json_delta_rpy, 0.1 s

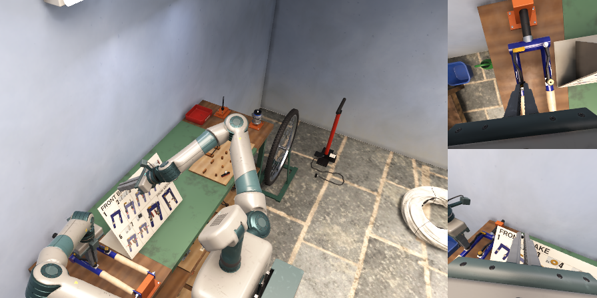R 663 -203 321, 79 24 -56, 29 -96 0, 8. L 632 54 132, 0 0 -100, -3 -100 0, 9. Base. Camera -189 647 1568, 31 -69 -66, -89 -46 6

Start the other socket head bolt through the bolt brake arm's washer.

{"right": {"grip": 0.00}, "left": {"position": {"x": -0.3, "y": -0.5, "z": -0.2}, "rotation": {"roll": 0.0, "pitch": 0.0, "yaw": -11.7}, "grip": 0.00}}
